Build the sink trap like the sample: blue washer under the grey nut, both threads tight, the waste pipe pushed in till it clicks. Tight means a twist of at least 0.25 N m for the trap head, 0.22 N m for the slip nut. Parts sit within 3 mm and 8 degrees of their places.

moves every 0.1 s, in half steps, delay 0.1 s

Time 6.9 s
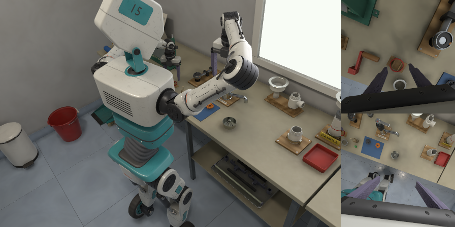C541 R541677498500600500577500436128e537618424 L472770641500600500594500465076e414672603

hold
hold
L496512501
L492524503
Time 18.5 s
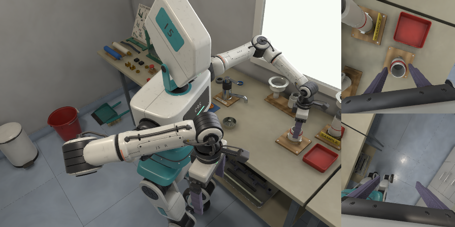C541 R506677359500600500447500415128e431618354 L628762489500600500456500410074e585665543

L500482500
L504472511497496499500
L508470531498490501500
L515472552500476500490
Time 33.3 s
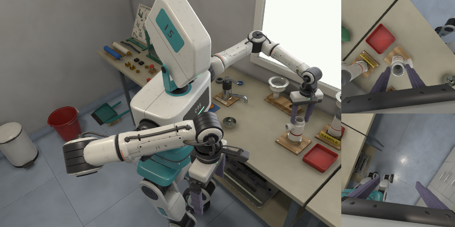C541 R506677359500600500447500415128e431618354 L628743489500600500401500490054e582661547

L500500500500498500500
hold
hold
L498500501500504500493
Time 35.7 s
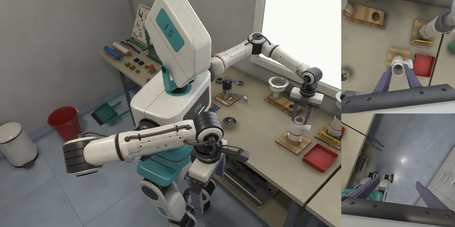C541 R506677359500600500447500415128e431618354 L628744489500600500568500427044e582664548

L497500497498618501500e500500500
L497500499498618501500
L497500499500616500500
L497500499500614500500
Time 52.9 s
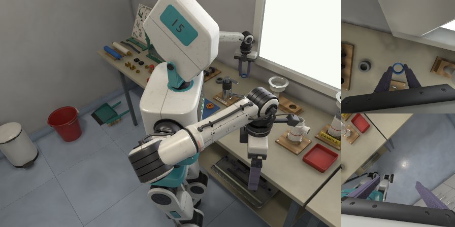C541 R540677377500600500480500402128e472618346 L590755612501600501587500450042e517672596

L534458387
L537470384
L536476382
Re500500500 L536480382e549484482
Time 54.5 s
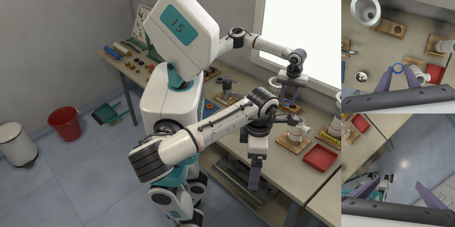C541 R540677378500600500480500402128e472618346 L621734509499600501586501449042e565661557

L530494401
L525500418e526494426
L519510445
L513514468
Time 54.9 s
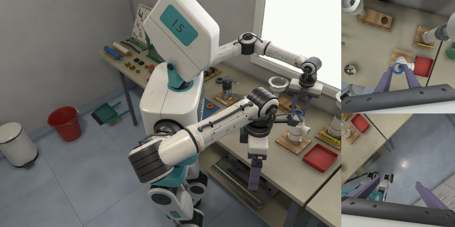C541 R540677377500600500480500402128e472618346 L627734491500600501586501449042e572661541

L506512485
hold
hold
hold
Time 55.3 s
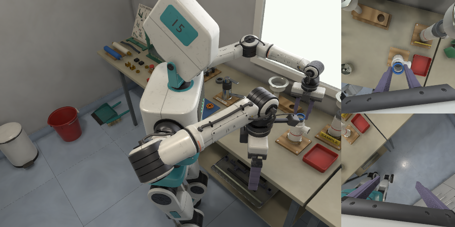C541 R540677378500600500480500402128e472618346 L628736489500600500586500449042e572662539

L501512502498504501500
L500522500500512500500
L500520500500528500500
L499512498500542500500
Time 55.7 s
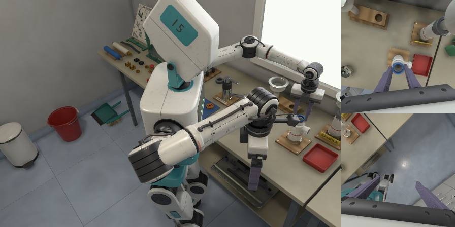C541 R540677378500600500480500402128e472618346 L628739489500600500580500440042e572663539

L500508500500548500500
L500508500500550500500
L500506500500544500500
L500506500500536500500
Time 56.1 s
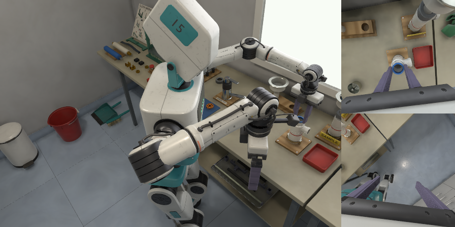C541 R540677378500600500480500402128e472618346 L628741489500600500554500416042e572665539

L500504500500520500500
L500504500500506500500
hold
hold
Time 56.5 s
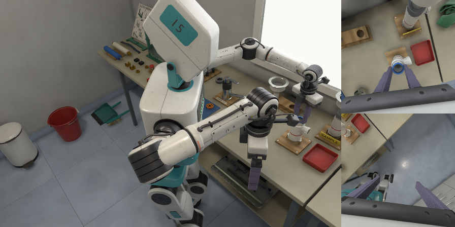C541 R540677377500600500480500402128e472618346 L628741489500600500546500411042e572665539

L501504502500500500515
hold
hold
hold
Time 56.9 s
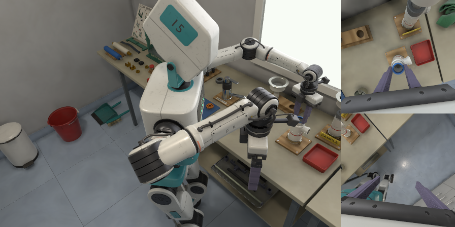C541 R540677377500600500480500402128e472618346 L628741489500600500545500411054e572665539

L500502500
hold
L498492501500498500517
L498480501
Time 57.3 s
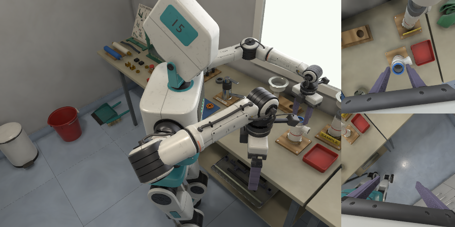C541 R540677377500600500480500402128e472618346 L628740489500600500546500411074e572665540

L497472509
L491466524500498500500
L484464546500492500500
L478464566500486500500
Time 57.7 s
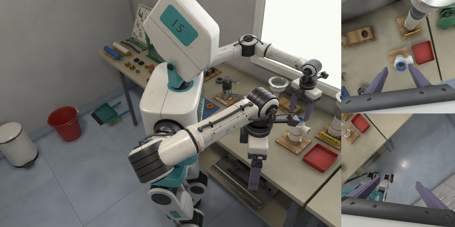C541 R540677377500600500480500402128e472618346 L626733495500600500548500412074e570662546

L472464581500482500500
L469466589501480502500
L471470584501482502500
L476476572501484502500e463490554
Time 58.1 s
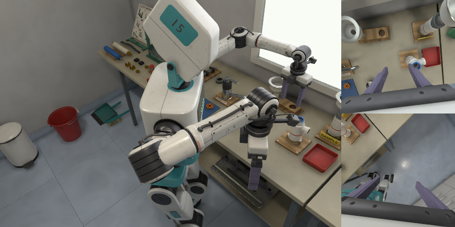C541 R540677378500600500480500402128e472618346 L619726513500600500560500420074e562659562

L481482557500488500500e470490542
L486488541501492502500
L491494524501494502500
hold
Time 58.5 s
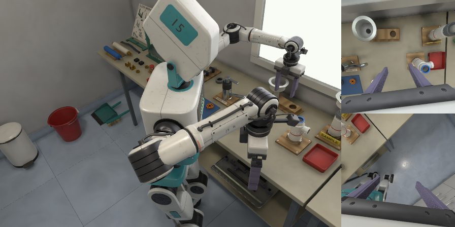C541 R540677378500600500480500402128e472618346 L616723522500600500566500425074e557658569

hold
hold
B500500505
B500500519
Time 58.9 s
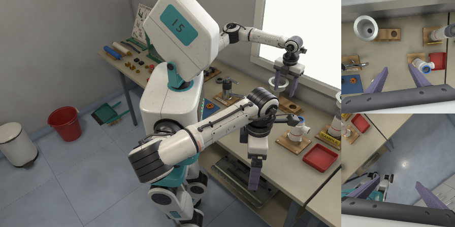C541 R541677378500600500480500402128e473618346 L616723523500600500566500425074e556658569

L501500502 B500500537
L499500504 B500500549
R501500504 B500500550
B500500540
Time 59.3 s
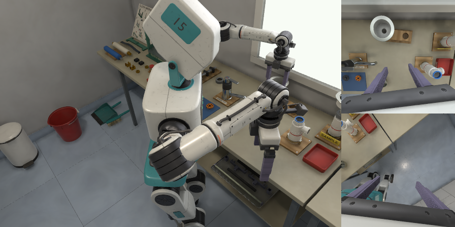C541 R552677388500600500493500400128e489618348 L607723542500600500576500435074e542658579

B500500522
R499500496
L501500496
L501500497
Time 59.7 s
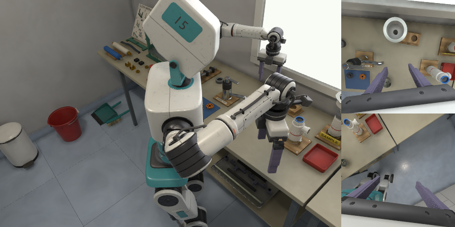C541 R554677391500600500497500400128e493618348 L604723547500600500578500437074e537658582

hold
hold
hold
L499500503500498500500
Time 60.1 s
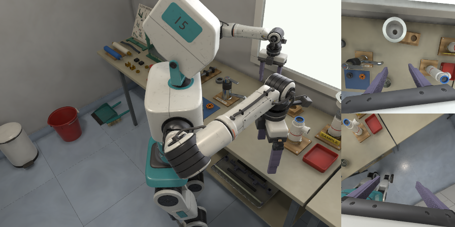C541 R554677391500600500497500400128e493618348 L604723547500600500578500437074e538658582

L497504516500490500500
L492510532500480500500
L487520555500466500500
L482526573500454500500
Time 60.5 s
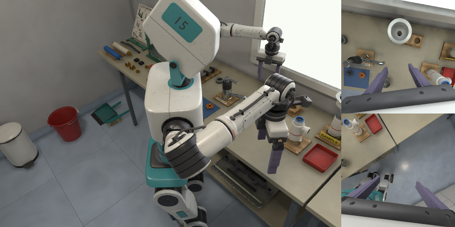C541 R554677391500600500497500400128e493618348 L602725554500600500587500450074e534659585

L478530592500442500500
L472534606500432500500
L468538612500428500500
L465538611500428500500
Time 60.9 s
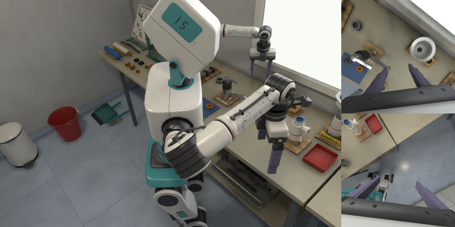C541 R554677391500600500497500400128e493618348 L596733576500600499600500497074e523664593

L461538610502428499500
L454538608502428499500
L446538604500428500500
L443538599500428500500
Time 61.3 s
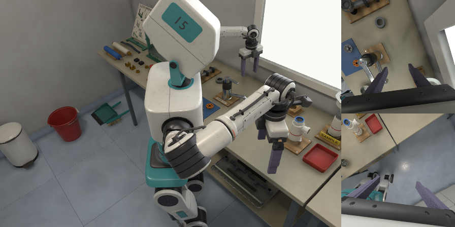C541 R554677391500600500497500400128e493618348 L586741600500600499586500551074e511668598

L435538596502428499500
L430538593502428499500
L424538589500428500500
L421540584501428502500
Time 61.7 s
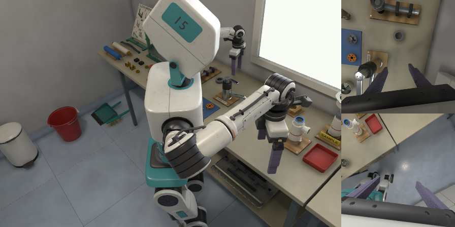C541 R554677391500600500497500400128e493618348 L571750620500600500546500589074e499671601

L423548579501430502500
L427554573500432500500
L441558558502440499500
L459556541502450499500
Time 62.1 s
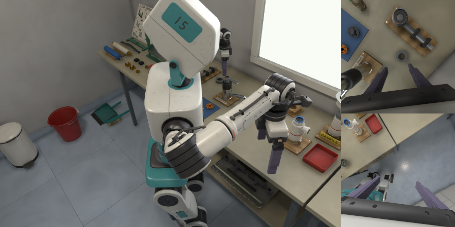C541 R554677391500600500497500400128e493618348 L555761636500600500497500600074e492673602

L478548522500464500500
L491536510500478500500
L497518503502490499500
hold
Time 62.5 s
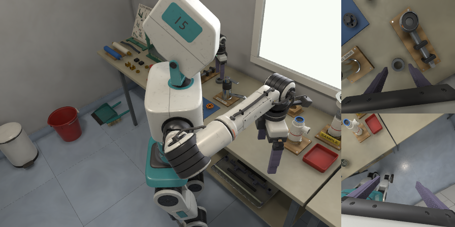C541 R554677391500600500497500400128e493618348 L552769639500600500477500597074e493673602

L502500499500500500500
hold
hold
L499512498
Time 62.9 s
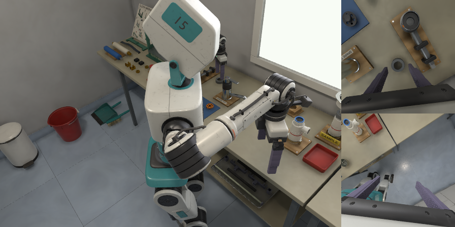C541 R554677391500600500497500400128e493618348 L552769639500600500477500597074e493673602

L499526498
L500536500
L500540500
L500534500
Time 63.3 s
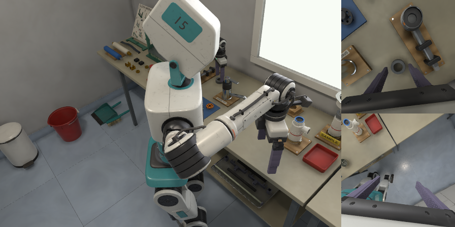C541 R554677391500600500497500400128e493618348 L552777639500600500477500597074e497674601

L500524500
L500512500
L500504500
hold
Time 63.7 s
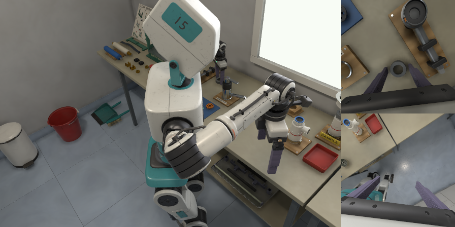C541 R554677391500600500497500400128e493618348 L552780639500600500477500597074e499675601

L500500500500500500477
hold
hold
hold
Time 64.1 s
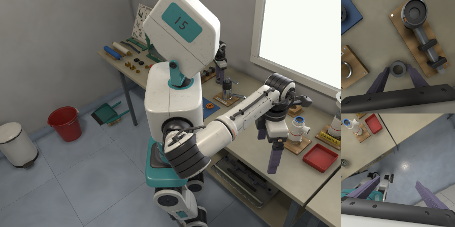C541 R554677391500600500497500400128e493618348 L552780639500600500477500597055e499675601

hold
hold
L500482500500498500495
L501464497
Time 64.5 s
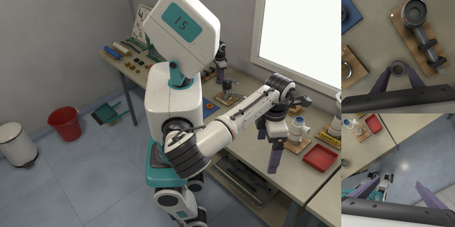C541 R554677391500600500497500400128e493618348 L552779639500600500477500597054e498675601

L509442490500494500500
L523426482500488500500
L545422464500476500500
L562426447500462500500
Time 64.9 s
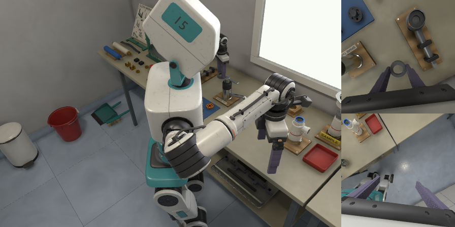C541 R554677391500600500497500400128e493618348 L558764634501600500467500594054e493673602

L577438434499454503500
L585450425498448501500
L585458419500444500500
L578462413500444500500
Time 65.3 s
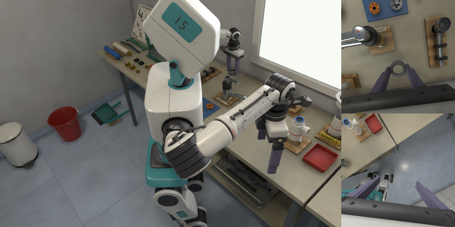C541 R554677391500600500497500400128e493618348 L575752618500600500434500575054e503672600

Re500500500 L569462405500444500500e552486487
L559462400500444500500
L547462394500444500500
L538464388497444499500
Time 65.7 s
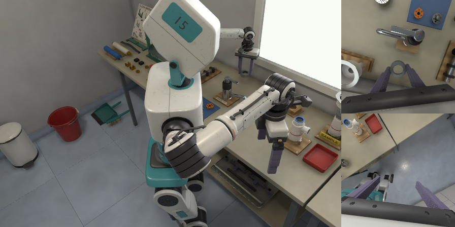C541 R554677391500600500497500400128e493618348 L588743596500600501409499541054e514669597

L529466387497446499500
L524470391498448501500
L518480403498454501500e540482480
L516492421498462501500e532486483
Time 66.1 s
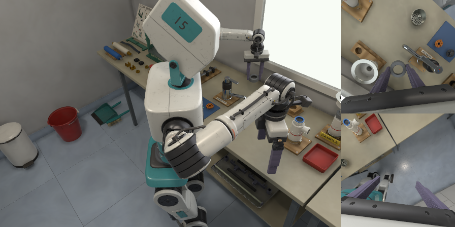C541 R554677391500600500497500400128e493618348 L594737573500600500400500504054e522666594

L510504448500472500500
L505516471500482500500
L502512487498490501500
hold
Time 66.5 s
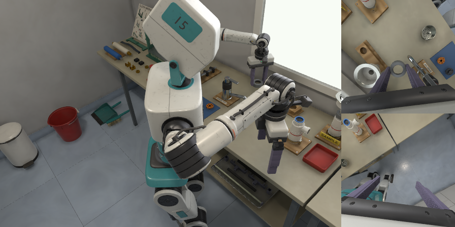C541 R554677391500600500497500400128e493618348 L596739565500600500401500489054e526666592

hold
B500500499
B500500490
B500500475
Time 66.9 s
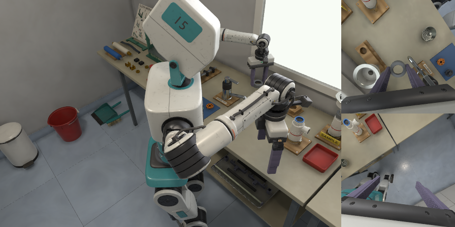C541 R554677390500600500496500400128e492618348 L597739564500600500401500490054e527666591

R499500498 L501500497 B500500459
B500500446
L501500497 B500500437
R497500499 B500500435
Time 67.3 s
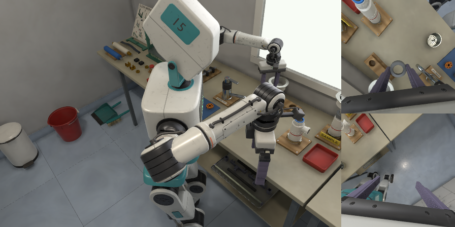C541 R541677378500600500481500402128e473618346 L611739543499600500400499505054e546666581

B500500438
L500500500499502498500 B500500447
B500500460
R503500501 L501500502 B500500477
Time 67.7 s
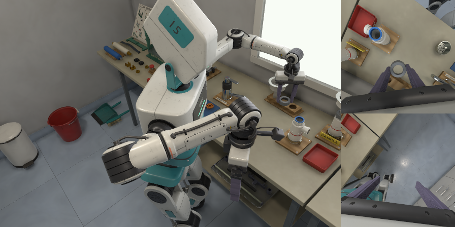C541 R526677368500600500465500406128e454618348 L622739519500600500403500523054e564666567

hold
L499500504500498500500
R501500502
hold
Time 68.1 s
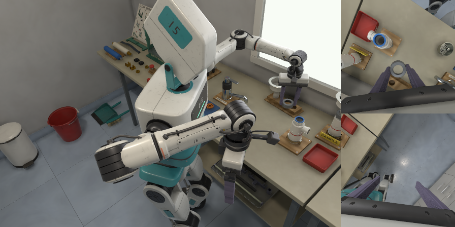C541 R525677367500600500464500407128e453618348 L622739518500600500403500523054e565666567

R500500500
hold
hold
L502496487500492500500
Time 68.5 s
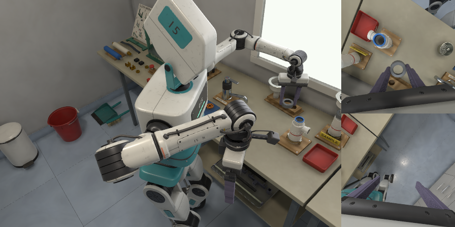C541 R525677368500600500464500407128e453618348 L622739518500600500403500523054e565666567

L505490471500484500500
L510484454500474500500
L512482441500464500500
L516480427500456500500
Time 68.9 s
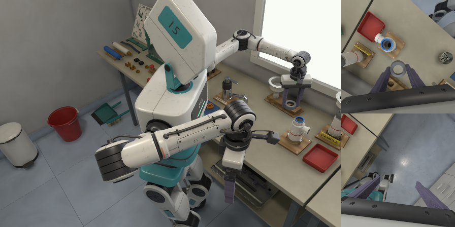C541 R525677367500600500464500407128e453618348 L624736509500600500400500504054e570665560

L517480418500454500500
L514486423500458500500
L511494437499464498500
L507506460499474498500
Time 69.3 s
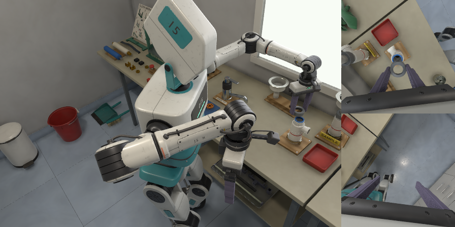C541 R525677367500600500464500407128e453618348 L627733492500600500404500472054e577663548

L505512477498482501500
L503510489
L501502497499498498500
hold
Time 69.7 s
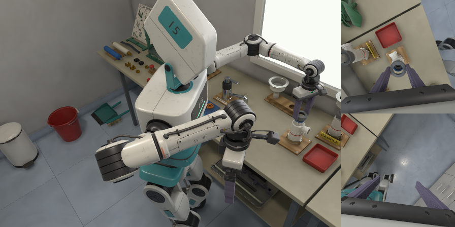C541 R525677367500600500464500407128e453618348 L628735489500600500407500464054e578664546

L500500500500500500500
L500500500
L500502500
L499514498
